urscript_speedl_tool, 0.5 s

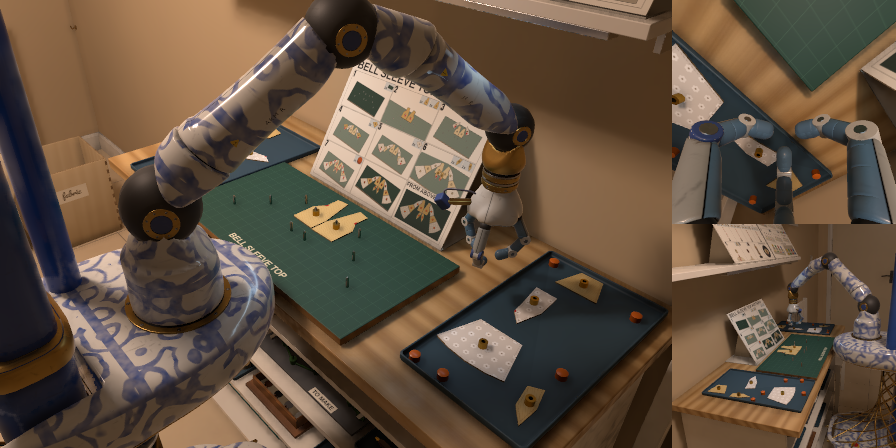R 270 626 841, 0 100 0, 54 1 84, 27, tips 0 -21 133, 19 11 133, -19 11 133. Base. Camera 693, 0 55 83, 100 0 0

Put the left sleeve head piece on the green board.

speedl(in_tool([-0.166, 0.007, 0.036, 0.00, 0.01, 0.31]), a=5)
rq_move(206)
set_thumb([0.000, 0.000, 0.000])
set_index([0.000, 0.000, 0.000])
set_middle([0.000, 0.000, 0.000])
set_base([0.000, 0.000, 0.000])
